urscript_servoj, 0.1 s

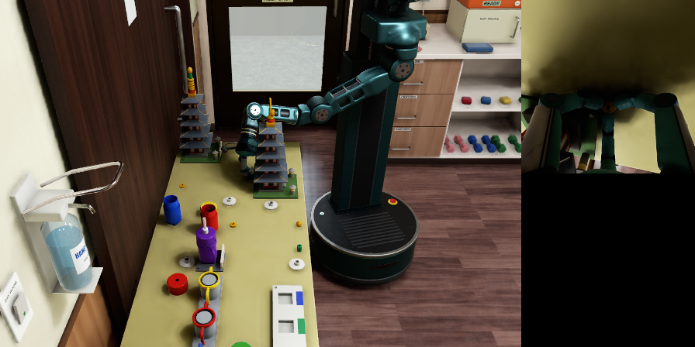R joints 91 57 46 39 -80 129, 151 -598 721, 13 5 -99, -79 60 -7, 19, tips 0 -17 137, 16 9 136, -16 9 136. Torso joints 445. Base. Camera 1679 -915 1808, -80 19 -57, 23 97 -1
servoj([1.5967, 0.9923, 0.7952, 0.6783, -1.3994, 2.2521])
rq_move(223)
set_thumb([0.000, -0.017, 0.137])
set_index([0.016, 0.009, 0.136])
set_middle([-0.016, 0.009, 0.136])
set_torso([0.445])
set_base([0.000, 0.000, 0.0000])

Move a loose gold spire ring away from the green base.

servoj([1.5970, 0.9920, 0.7944, 0.6783, -1.3992, 2.2522])
rq_move(250)
set_thumb([0.000, -0.013, 0.133])
set_index([0.010, 0.005, 0.132])
set_middle([-0.009, 0.005, 0.132])
set_base([0.000, 0.000, -0.0004])
